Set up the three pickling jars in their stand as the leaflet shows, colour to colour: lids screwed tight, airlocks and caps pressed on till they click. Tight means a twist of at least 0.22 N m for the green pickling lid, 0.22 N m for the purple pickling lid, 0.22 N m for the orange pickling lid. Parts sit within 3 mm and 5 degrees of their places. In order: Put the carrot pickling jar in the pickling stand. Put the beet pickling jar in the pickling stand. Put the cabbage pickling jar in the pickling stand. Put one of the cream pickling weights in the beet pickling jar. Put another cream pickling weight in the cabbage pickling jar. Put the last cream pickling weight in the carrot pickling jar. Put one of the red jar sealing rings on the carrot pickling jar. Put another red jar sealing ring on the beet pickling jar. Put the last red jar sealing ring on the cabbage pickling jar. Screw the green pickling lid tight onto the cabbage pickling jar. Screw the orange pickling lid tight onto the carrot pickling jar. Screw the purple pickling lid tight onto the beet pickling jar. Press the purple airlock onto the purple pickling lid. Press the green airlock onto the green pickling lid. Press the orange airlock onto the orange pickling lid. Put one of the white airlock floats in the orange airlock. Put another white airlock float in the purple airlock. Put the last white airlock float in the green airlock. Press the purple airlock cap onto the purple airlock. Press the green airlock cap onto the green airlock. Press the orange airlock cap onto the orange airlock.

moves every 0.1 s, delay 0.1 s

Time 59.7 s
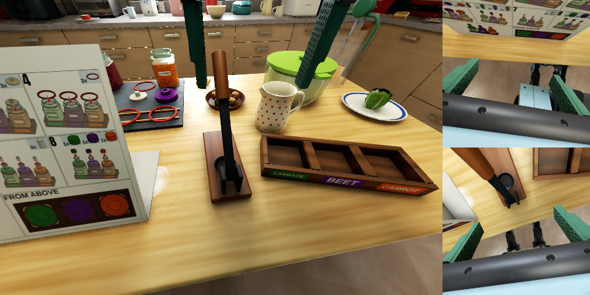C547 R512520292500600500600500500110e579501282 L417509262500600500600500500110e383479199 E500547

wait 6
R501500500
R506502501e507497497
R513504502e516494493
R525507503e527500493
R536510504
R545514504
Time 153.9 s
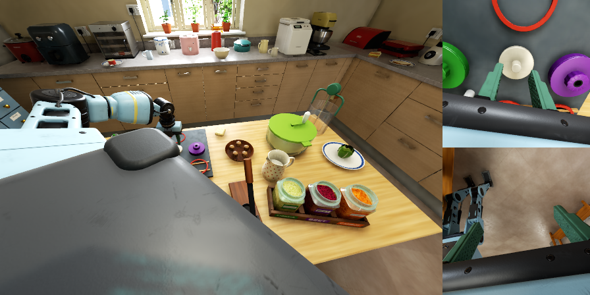C546 R628569194485597483575500433110e610525132 L442641387500600500600500503041e400553330 E542546

L500517499
L500512500
L500506500
hold
hold
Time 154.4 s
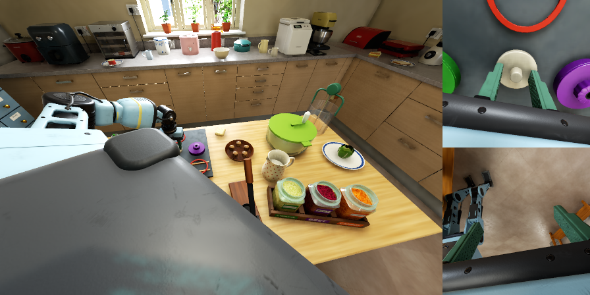C546 R628569194485597483575500433110e610525132 L442649386500600500600500503041e402555331 E542546

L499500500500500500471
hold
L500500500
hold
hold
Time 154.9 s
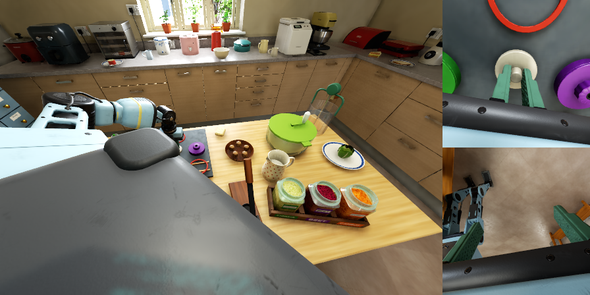C546 R628569194485597483575500433110e610525132 L442649386500600500600500503017e402555331 E542546

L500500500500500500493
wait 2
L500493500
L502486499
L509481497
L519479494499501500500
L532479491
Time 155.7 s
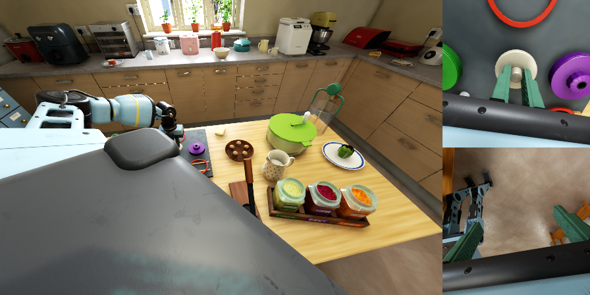C546 R628569194485597483575500433110e610525132 L444643385500600500600500502018e401554330 E542546

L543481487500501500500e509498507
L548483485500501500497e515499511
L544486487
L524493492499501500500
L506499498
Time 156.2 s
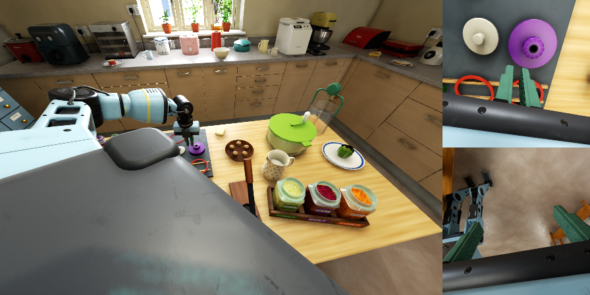C546 R628569195485597483575500433110e610525132 L466634379500600500600500501011e406553334 E542546

hold
L499500500500500500529
L494501501
L487503504500501500500
L475506508
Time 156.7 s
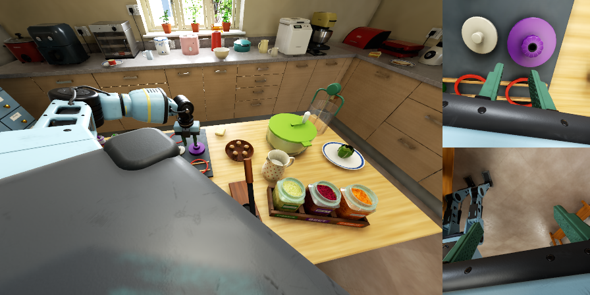C546 R628569195485597483575500433110e610525132 L464634379499600500600501500040e406553334 E542546

L466508510500502500500
L464509510
L469508509501502499500
L479505507
L487503504500501500500
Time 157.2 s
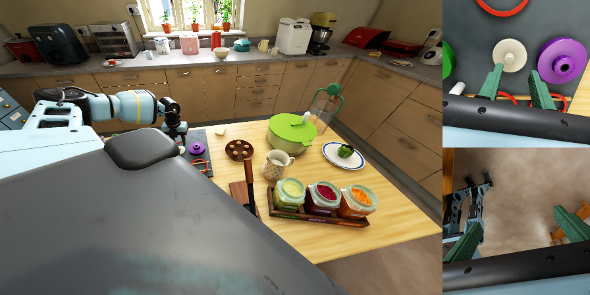C546 R628569195485597483575500433110e610525132 L448638384500600500600500497040e401552331 E542546

L494501502
hold
hold
hold
L501507500
L501513500
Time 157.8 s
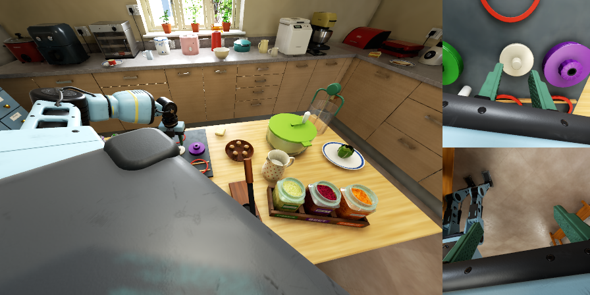C546 R628569195485597483575500433110e610525132 L446639385500600500600500496040e400552330 E542546

L500519500
L499520500
L500517500
L500512500
L500506500
